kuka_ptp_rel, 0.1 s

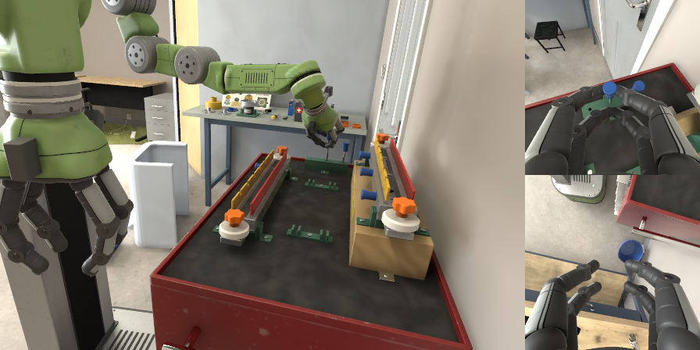R joints 49 -15 92 36 117 152 60, 358 -519 1100, -1 0 -100, 99 14 0, 35, tips 19 -26 147, 18 26 147, -18 25 147, -18 -25 147. L joints -20 22 50 22 102 106 -42, 677 167 1064, 33 62 -71, 88 -47 1, 9, tips 18 9 146, 18 -16 146, -18 -5 146, -18 4 145. Torso joints 839. Base. Camera 583 -791 1315, -9 92 -37, 99 12 5

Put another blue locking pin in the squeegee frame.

R: GRIP(35.5)
L: PTP_REL {A1 -0.24, A2 -2.30, A3 2.99, A4 1.55, A5 -0.30, A6 2.02, A7 0.00}
L: GRIP(0.0)
